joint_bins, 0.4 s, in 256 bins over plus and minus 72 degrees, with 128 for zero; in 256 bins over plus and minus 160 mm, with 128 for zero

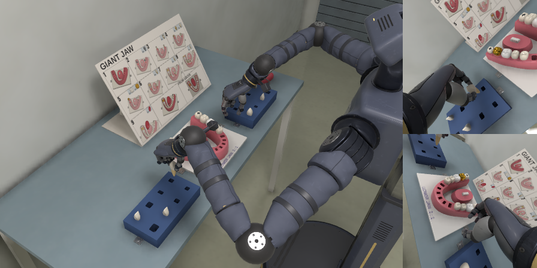R joints 87 31 -91 109 61 -59 44, 515 0 115, 1 0 -100, 75 66 1, 19, tips 15 23 125, 15 70 125, 7 43 74, -10 40 66, -22 39 59. L joints 34 66 -21 111 64 -75 18, 528 361 139, 0 0 -100, -98 19 0, 7, tips 15 -32 124, 15 -64 125, 7 -44 64, -10 -41 57, -21 -40 52. Torso joints 658. Base. Camera 14 994 1020, 40 -62 -68, -84 -55 1

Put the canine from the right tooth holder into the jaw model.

126 141 127 147 109 102 176 51 128 128 128 128 128 128 128 128 128 128 128 128 128 128 128 134 116 119 140 137 124 109 0 128 128 128 128 128 128 128 128 127 128 127 128 128 127 127 129 128 128 128
